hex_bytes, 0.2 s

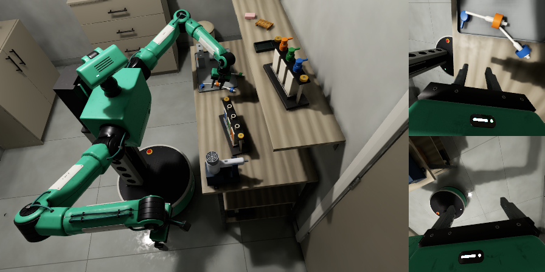R -221 919 235, 0 100 0, -11 0 -99, 110. L -42 1135 1130, -33 94 3, 94 33 1, 42. Base. Camera 1250, -8 82 56, 99 10 0

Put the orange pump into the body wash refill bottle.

8007FC7FE8008008000009638768AF8AE84F32C9E9800800800
